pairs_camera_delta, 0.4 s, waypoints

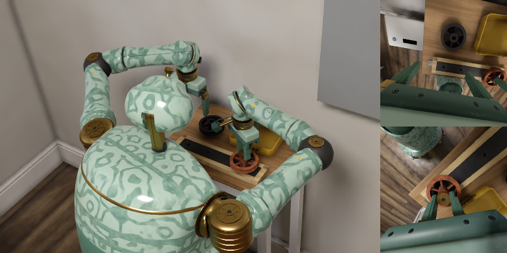R 170 83 1743, 8 76 65, -45 -55 70, 29. L 4 -68 1839, 9 76 64, 79 33 -51, 110. Base. Camera 1294, -9 -76 -65

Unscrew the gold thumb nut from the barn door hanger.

R: position x=+0 y=+1 z=-2 rotation rx=-4.4 ry=-38.6 rz=-33.2 grip=-6 | L: position x=+1 y=+0 z=+0 rotation rx=-0.4 ry=-0.1 rz=+0.1 | base forward=+0 left=+0 turn_left=+0.0
